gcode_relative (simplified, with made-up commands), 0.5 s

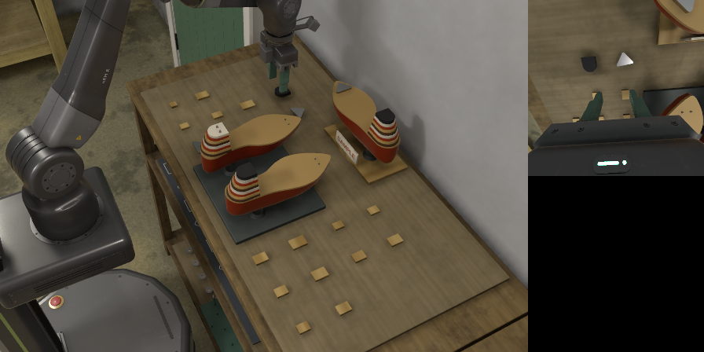R 643 90 978, -1 0 -100, 1 -100 0, 49. Base. Camera 106 -909 1919, 29 59 -76, 90 -44 0

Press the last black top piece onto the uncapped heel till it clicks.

G91 G1 X46.3 Y59.7 Z-61.3 A-0.1 B0.1 C0.0 S48.6
